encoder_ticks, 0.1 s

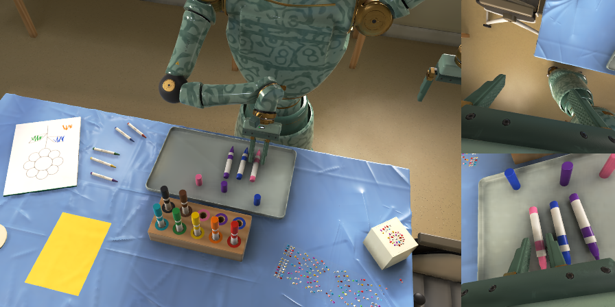R joints 66 16 -87 118 63 -128 136, 455 -12 27, 60 1 -80, 1 -100 0, 27. L joints 26 135 -13 116 159 -91 37, 362 440 304, 0 0 -100, 0 -100 0, 110. Torso joints 228. Base. Camera 1195 73 1046, -58 -13 -80, -23 97 1
2799,2231,1061,3396,2766,588,3601,27,2349,3580,1901,3367,3856,1009,2470,110,228,0,0,2048

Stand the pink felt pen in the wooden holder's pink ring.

2799,2230,1053,3388,2758,596,3598,27,2349,3581,1901,3367,3856,1009,2470,110,228,0,0,2048
